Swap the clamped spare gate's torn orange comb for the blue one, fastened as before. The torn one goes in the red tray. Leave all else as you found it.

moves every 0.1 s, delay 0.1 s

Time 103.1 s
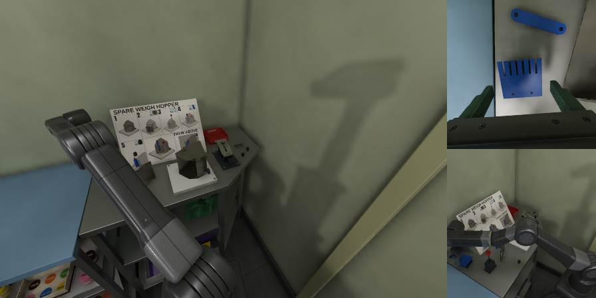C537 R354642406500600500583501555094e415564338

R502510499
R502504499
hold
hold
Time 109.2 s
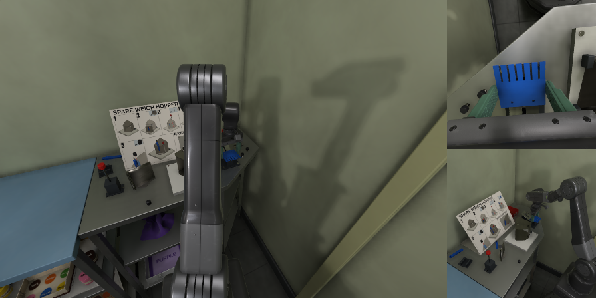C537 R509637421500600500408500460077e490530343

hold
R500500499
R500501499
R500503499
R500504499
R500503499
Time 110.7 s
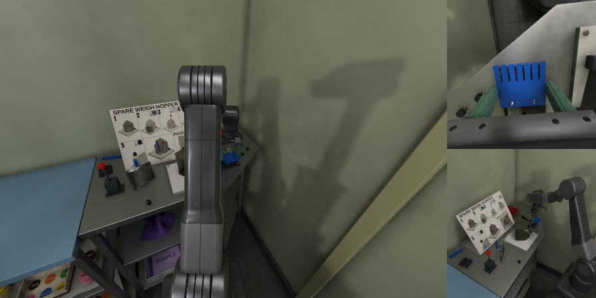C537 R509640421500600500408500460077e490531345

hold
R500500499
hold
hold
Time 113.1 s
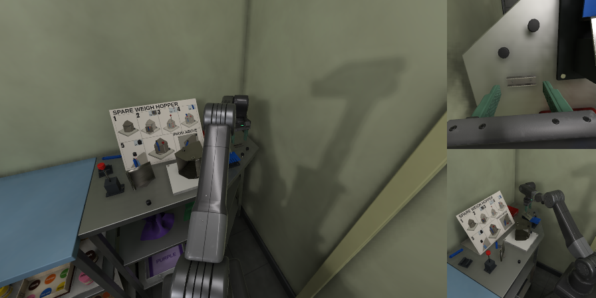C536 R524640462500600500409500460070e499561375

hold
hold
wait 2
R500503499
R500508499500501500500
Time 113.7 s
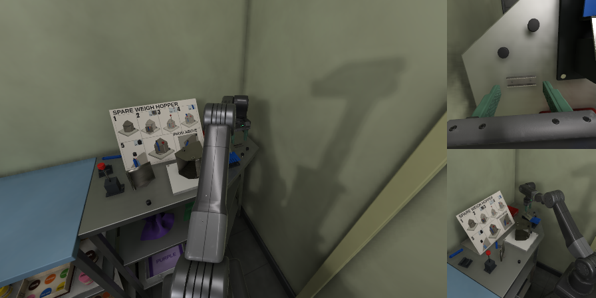C536 R524640462500600500409500460070e499561375

R499514499
R499516499
R499513499
R500507498
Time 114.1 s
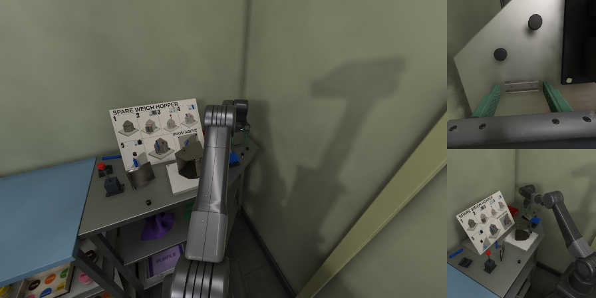C536 R524647463500600500408499460070e499563377

R500502498
hold
hold
R499499499500500500475
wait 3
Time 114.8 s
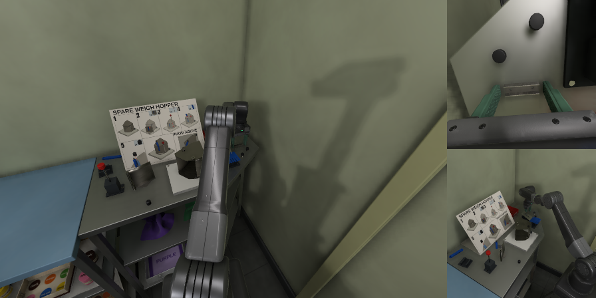C536 R524648462500600499408499460070e499563377

hold
hold
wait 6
R499495498
R499489498
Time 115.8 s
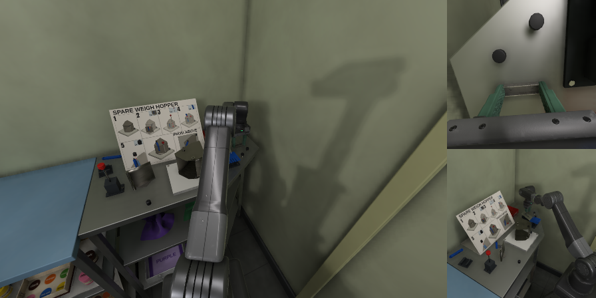C536 R524648462500600499408499460057e499563377

R498478496
R497469495
R496460493
R495457490
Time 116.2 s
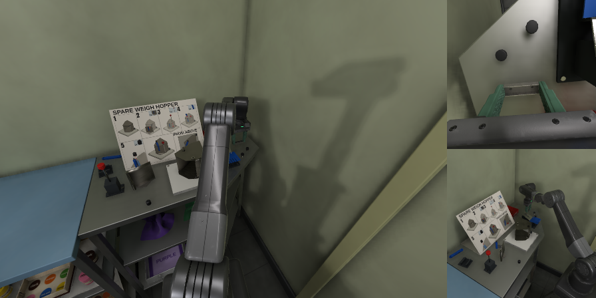C536 R523640461500600500408499460057e499559374

R492463483
R489474475
R484485466
R481493460
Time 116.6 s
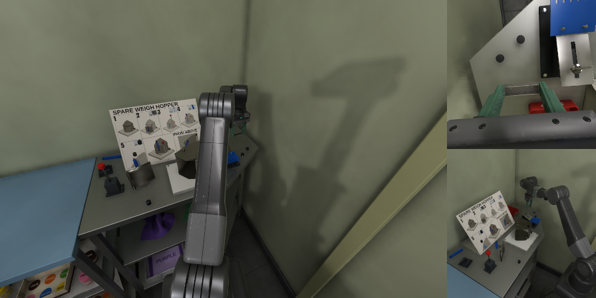C536 R520625455500600500408500460057e497548366

R479497457
R479499457500499500500
R482503460
R484508466
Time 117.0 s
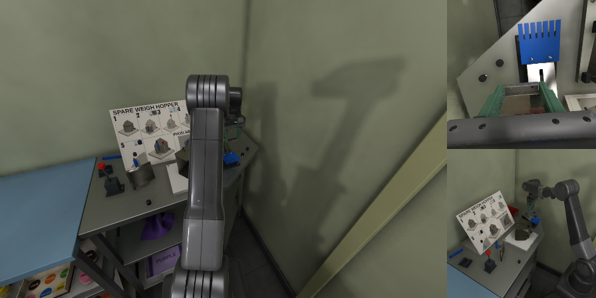C536 R512623437500600500408500460057e493533352

R489514477
R494517487
R497513494
R499508497
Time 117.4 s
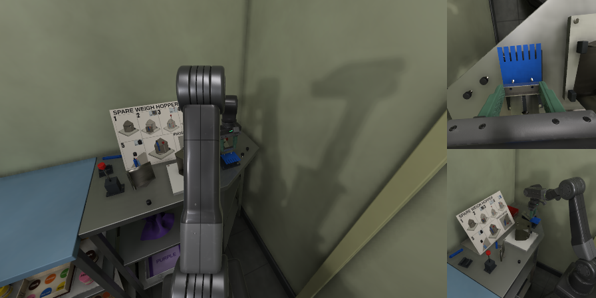C535 R508628428500600500409500459057e491528347

hold
hold
hold
R500500500
R500502500
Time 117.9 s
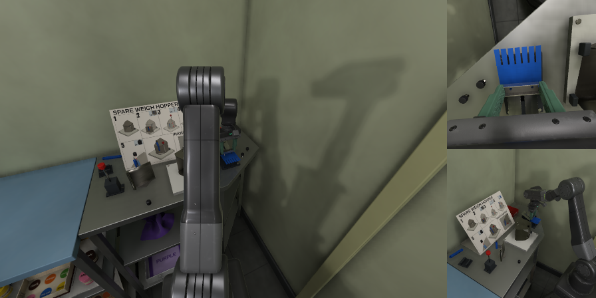C536 R507631426500600500409500460057e490529346

R500504500
R500505499
R500504499
R500503499
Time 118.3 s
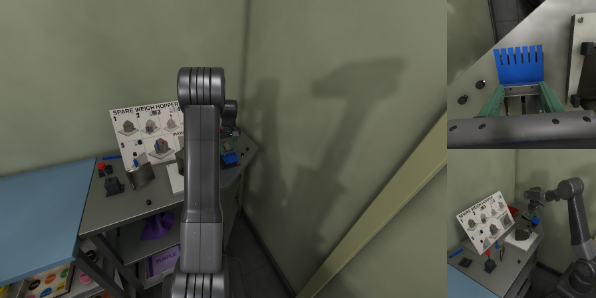C536 R507633426500600500409500460057e490530347

hold
hold
R499499499
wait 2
R500501499
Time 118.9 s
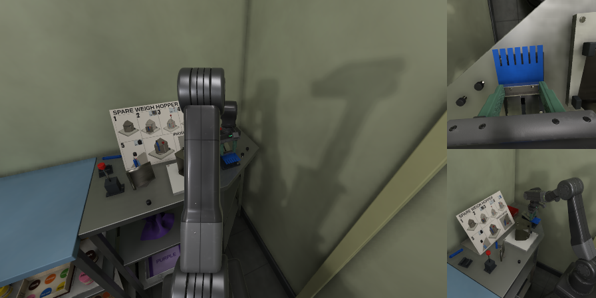C537 R507637426500600500408500460057e489533347

R500502499
R500502499
R500502499500500500512
hold
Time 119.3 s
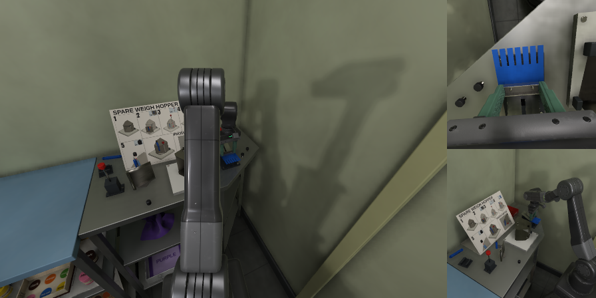C536 R507635427500600500409500460057e490530348

hold
hold
hold
hold
R500496499500500500497
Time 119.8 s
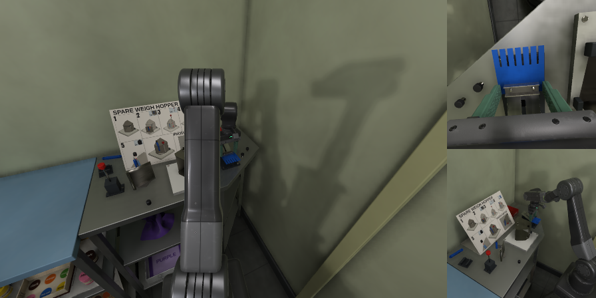C536 R507635427500600500409499460069e491531348

R501491500500500500476
R507486503
R515483507501500500464
R526485513
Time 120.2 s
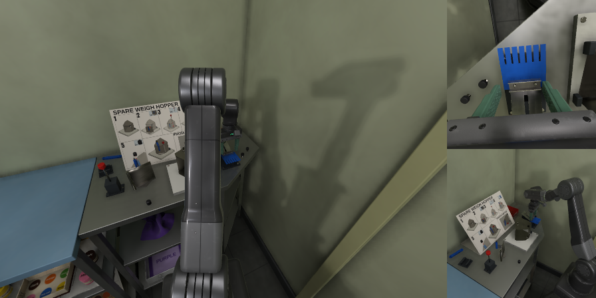C537 R509634427500600500408500460063e490533347

R533490518
R534500519
R530509516
R520516510
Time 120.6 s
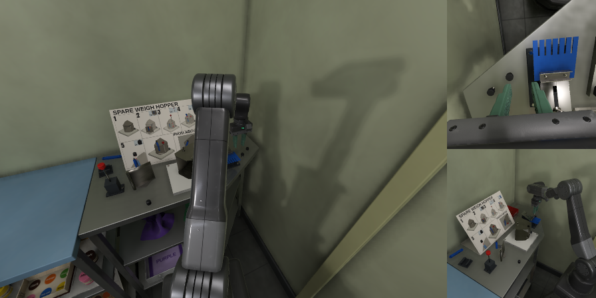C537 R523632435499600500408499460033e496537352

R511519504
R503516501
R500510500
hold
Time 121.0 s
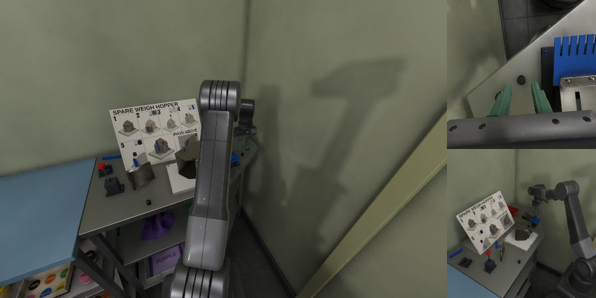C536 R527636438499600500409499460033e500539358

hold
hold
R499504499
R500510499
R500515499
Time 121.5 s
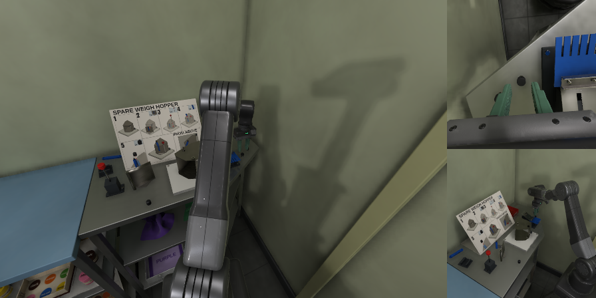C536 R527638438500600500409500460033e500540358

R499517499
R499514499
R499508498
R500503498
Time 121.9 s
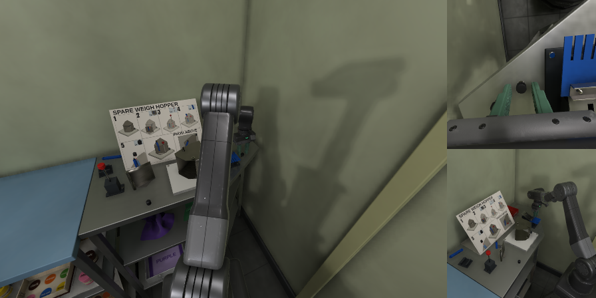C536 R527645438499600500409500460033e500542361

hold
hold
R499499499500500500478
hold
hold
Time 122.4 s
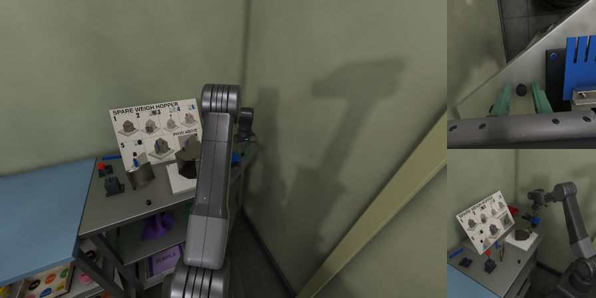C536 R527646438499600500409500460033e501542361

hold
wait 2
R500499499500500500493
hold
hold
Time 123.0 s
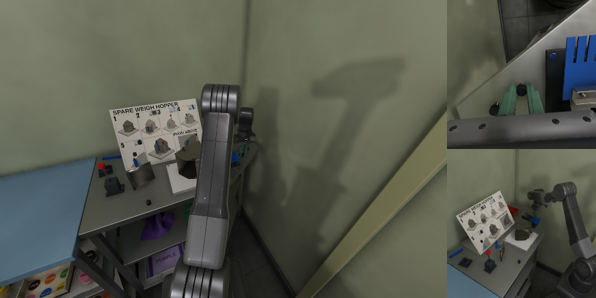C536 R527646438499600500409499460016e501542361

R499499499
hold
R499498499500499499500
R499497499500494499500
R499494499500487500500
R499488499500476500500
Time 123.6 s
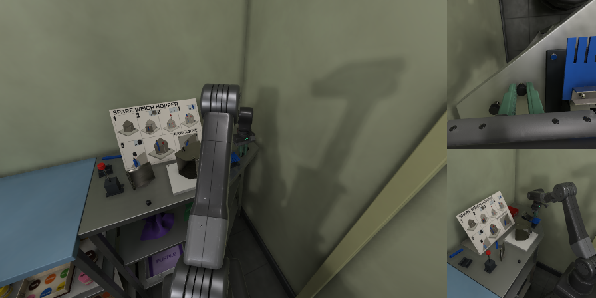C536 R527645438500600500410500456016e500542361

R498482498500467500500
R496476497500461500500
R494472496500458500500
R494470496500458500500
